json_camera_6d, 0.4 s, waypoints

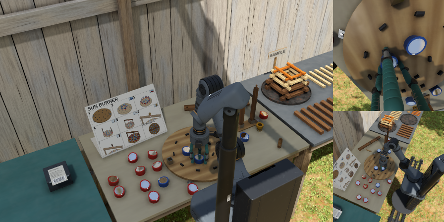R 176 256 1899, 5 79 62, -78 -35 51, 64. Base. Camera 1409, -4 -79 -62
{"arm": {"position": [0.176, 0.256, 1.899], "rotation": [-0.623, 0.506, -0.597, -0.781, -0.355, 0.515], "gripper": 0.064}, "base": [0.000, 0.000, 0.000]}

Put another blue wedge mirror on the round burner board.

{"arm": {"position": [0.170, 0.214, 1.863], "rotation": [-0.623, 0.505, -0.597, -0.781, -0.355, 0.515], "gripper": 0.064}, "base": [0.000, 0.000, 0.000]}
